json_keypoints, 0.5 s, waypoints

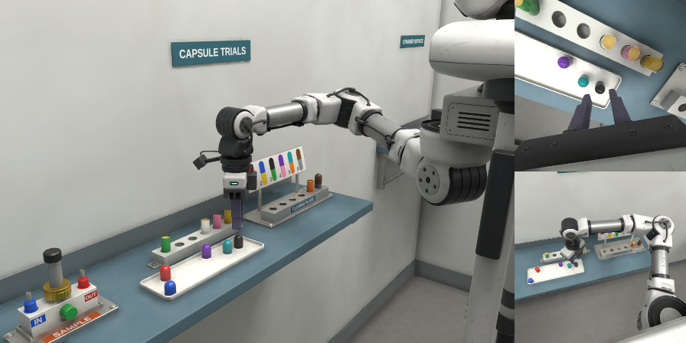R 630 209 70, 0 -1 -100, 60 -80 0, 31. Base. Camera -37 940 484, 61 -74 -29, -77 -64 0
{"arm": {"points": [630.7, 209.9, 189.6, 614.9, 229.7, 69.6, 645.5, 188.9, 69.7]}, "base": [0.0, 0.0, 0.000]}

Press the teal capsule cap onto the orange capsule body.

{"arm": {"points": [629.0, 245.5, 177.8, 612.2, 265.3, 57.9, 645.3, 226.5, 57.8]}, "base": [0.0, 0.1, 0.000]}
